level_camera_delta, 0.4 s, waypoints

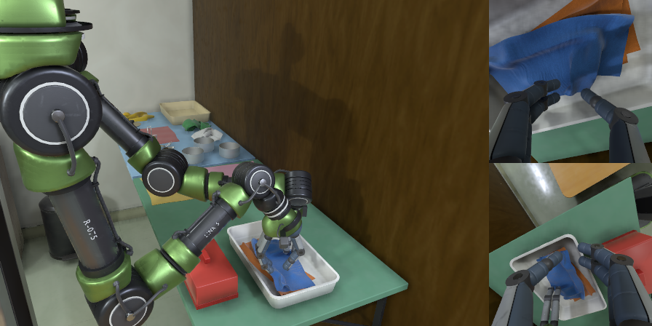R 96 576 722, -1 100 0, -100 -1 -6, 23, tips 0 -21 145, 12 19 147, -12 19 146. L 152 668 928, 0 100 -2, 2 2 100, 31, tips 0 25 145, 12 -23 147, -12 -23 147. Base. Camera 1523, 1 40 92, 100 -3 0

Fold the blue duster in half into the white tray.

R500500500500500500501t500500500i500500500m500500500 L498529500500501500500t500500501i500500500m500500500 B500500500
